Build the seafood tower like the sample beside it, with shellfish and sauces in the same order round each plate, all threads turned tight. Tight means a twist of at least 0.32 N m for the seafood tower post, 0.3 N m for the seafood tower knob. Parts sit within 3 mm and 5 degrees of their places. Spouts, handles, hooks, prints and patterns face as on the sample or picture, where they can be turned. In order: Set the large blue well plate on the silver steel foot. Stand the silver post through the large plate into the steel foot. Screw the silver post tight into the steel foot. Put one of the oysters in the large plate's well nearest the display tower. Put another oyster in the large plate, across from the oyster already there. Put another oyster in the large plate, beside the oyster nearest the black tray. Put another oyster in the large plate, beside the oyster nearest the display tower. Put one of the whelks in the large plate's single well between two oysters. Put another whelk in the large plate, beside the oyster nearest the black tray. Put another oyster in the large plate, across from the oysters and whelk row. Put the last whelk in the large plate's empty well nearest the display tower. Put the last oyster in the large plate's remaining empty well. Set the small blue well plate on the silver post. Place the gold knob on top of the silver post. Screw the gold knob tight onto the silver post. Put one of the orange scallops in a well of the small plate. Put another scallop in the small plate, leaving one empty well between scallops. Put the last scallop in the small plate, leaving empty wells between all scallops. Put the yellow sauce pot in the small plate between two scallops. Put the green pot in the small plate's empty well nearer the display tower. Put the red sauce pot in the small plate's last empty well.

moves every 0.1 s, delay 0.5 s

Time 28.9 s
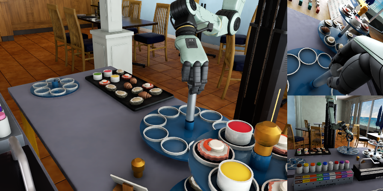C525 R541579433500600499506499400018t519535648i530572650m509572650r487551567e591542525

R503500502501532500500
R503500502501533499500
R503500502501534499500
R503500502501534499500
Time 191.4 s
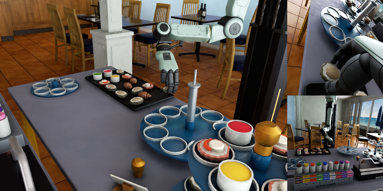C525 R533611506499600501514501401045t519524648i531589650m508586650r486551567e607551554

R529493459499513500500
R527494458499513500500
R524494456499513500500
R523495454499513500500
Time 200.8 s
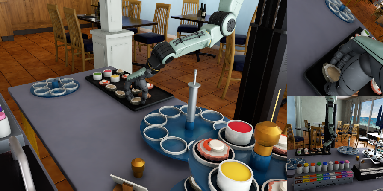C525 R493623500500600500418500558047t519521649i531587650m508588650r487548577e589544534

R500499500r500501497
R500493500
R501487499500499500500r500501497
R504484496500495500500
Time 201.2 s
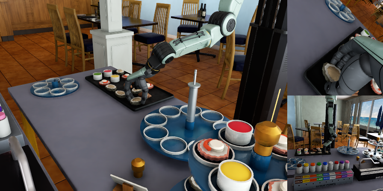C525 R493623500500600500418500558046t519522649i530587650m508588650r487548573e589544534

R507483492500492500500
R510485487500488500500r500502499
R513488484500484500500
R515491483500483500500
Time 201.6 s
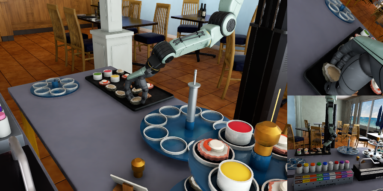C525 R493622500500600500418500558046t519522649i530587650m508588650r487550570e589544535

R515492482500483500500
R515493482500482500500
R515493482500482500500
R516494483500483500500
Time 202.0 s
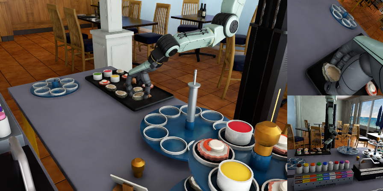C525 R496615497500600500412500547046t519522649i530587650m508588650r487551568e594546537

R515493482499483500500
R515494482499482500500
R515494482499482500500
R515494483500483499500
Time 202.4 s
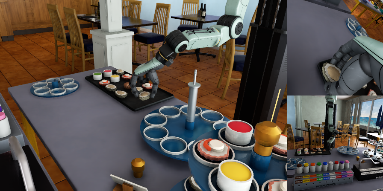C525 R503611489500600500402500522046t519522649i530587650m508588650r487552567e600548540

R515494483500483499500
R515494482499483500500
R515495482499482500500
R515496483500482500500
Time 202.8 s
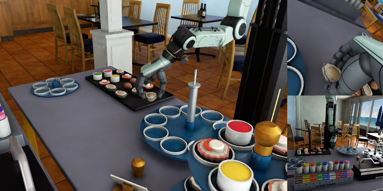C525 R510608481500600500400500494046t519522649i530587650m508588650r487552567e605550543

R515498483500483500500
R515500483499483499500
R514502484499484499500
R510507487500488500500
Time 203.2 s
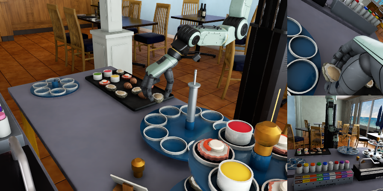C525 R517605473500600500405500468046t519522649i531587650m508588650r487552567e608550545

R507512491500492500500
R504514496500496499500
R501512499
R500507501499500500500
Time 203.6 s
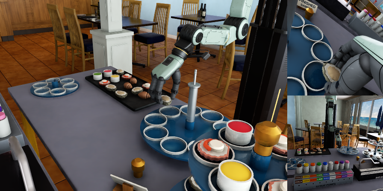C525 R523604465500600500418500443046t519522649i531587650m508588650r487552567e608550545

hold
hold
hold
R500502500t501509499i500496500m499495499
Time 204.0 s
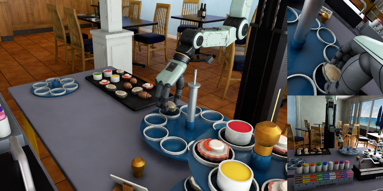C525 R527609461500600501426500432046t519522649i531587650m508588650r487552567e608550544

R500503500500499500500t500503500i500499500m500498500
Rt500499500i500501500m500501500
hold
Rt500499500i500501500m500501500
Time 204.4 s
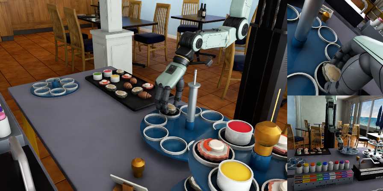C525 R527611461500600500426500432046t519522649i531587650m508588650r487552567e608550544

R500499500i500501500m500501500
R500493500t500497500i500503500m500503500
R500487501t500494500i500507500m500507500r500498503
R498485505500499500500t500491500i500510500m500510500r500497507
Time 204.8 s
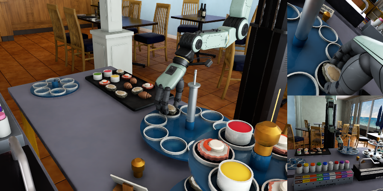C525 R527612461500600500427500432048t519521649i531588650m508588650r487552567e608550544

R494485512500498500500t500490500i500512500m500511500r500497508
R489488523500497499500t500489500i500512500m500511500r500498508
R483491533501495499500i500509500m500508500r500499506
R479495540501494500500t500496500
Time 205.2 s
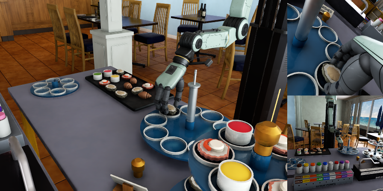C525 R527610461500600500427500432051t519519649i531590650m508590650r487552567e608550544

R478498544500494500500
R478501545500494500500
R478502545500494500500
R478504544501494500500
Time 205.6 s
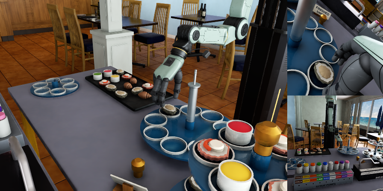C525 R524604466500600500429500430076t519508649i531603650m508603650r487549576e608551546

R478505544501493500500
R478506544501493500500
R478507544501494500500
R478509543501494500500
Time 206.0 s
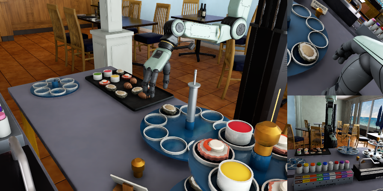C525 R516603483500600499435500424084t519504649i531608650m508607650r487548579e607551550

R479510542501494500500
R481511538501495500500
R484512531500496500500
R490512520500497500500
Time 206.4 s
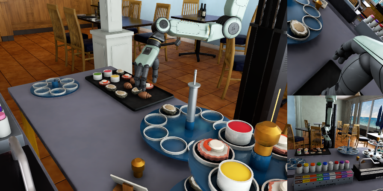C525 R505605505500600499445500417085t519504649i531608650m508607650r487548579e601550553

R495510511
R498505504
hold
hold
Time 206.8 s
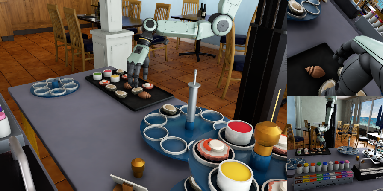C525 R496610524500600500452500412085t519504649i531608650m508607650r487548579e591547557

hold
hold
hold
R501500500
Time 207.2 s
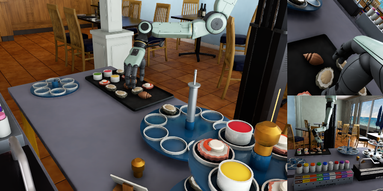C525 R493614530500600499455500411085t519504649i531608650m508607650r487548579e587546558

hold
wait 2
R500505500t500503500i500497500m500497500
R500511500500502500500t500505500i500496500m500495500
R500515500i500496500
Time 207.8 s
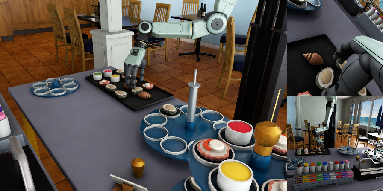C525 R493614530500600500455500411085t519504649i531608650m508607650r487548579e587546558

R500516500t500504500i500495500m500495500
R500514500t500504500i500495500m500495500
R500511500t500504500i500495500m500495500
R500506500t500504500i500495500m500495500
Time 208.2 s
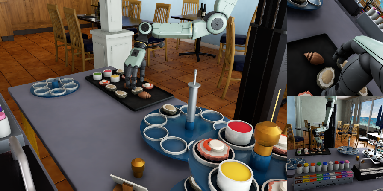C525 R493615530500600500454500411082t519505649i531606650m508606650r487548579e587546558

Rt500504500i500495500m500499500
Rt500499500i500495500
Ri500495500
Ri500499500
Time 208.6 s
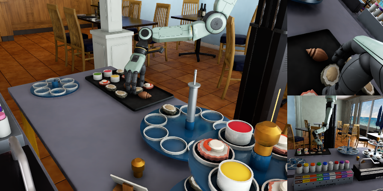C525 R493622530501600500453500412070t519511649i531600650m508600650r487548579e586546558

Rt500506500i500499500m500498500
Rt501510499i499497499m500496499r500501497
Rt501513499i499495499m500494499r500500496
hold
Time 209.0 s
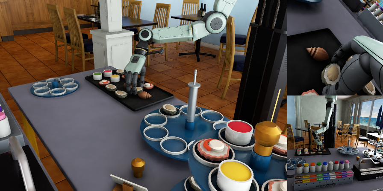C525 R493623530500600500453500412066t519512649i531595650m508599650r487548579e586546558

Rt500512500i500493500m500492499r500500497
Rr500500497
Rr500500497
R500499500t500512499i499494499m500493499r500501497
R500494500r500501497
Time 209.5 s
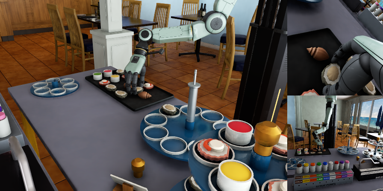C525 R493623530500600500453500412064t520513649i531594650m508598650r487549578e586546558

R501486499
R505477494500499500500r500501497
R511472487500498500500
R519473477500495500500
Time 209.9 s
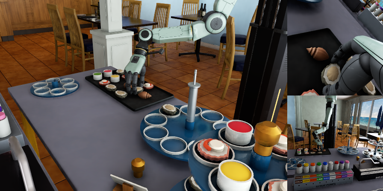C525 R493623530500600500453500412063t520513649i531593650m508597650r487548573e586546558

R527479468500493500500r500502499
R531487463500493500500
R532492462500492499500
R532494461500492499500
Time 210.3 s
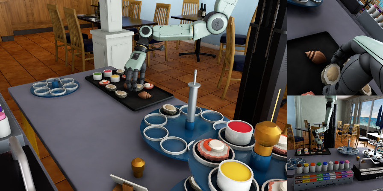C525 R494617529500600500454500411063t520513649i531593650m508597650r487550570e588547558

R532495461499492499500
R533496461499492500500
R533496460499492500500
R533496461499492499500
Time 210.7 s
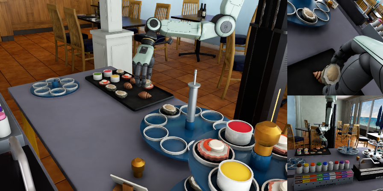C525 R505607516499600500461500408063t520513649i531593650m508597650r487552568e597549555

R533496461499492499500
R532497461499492500500
R532498461499492500500
R531501462499492499500
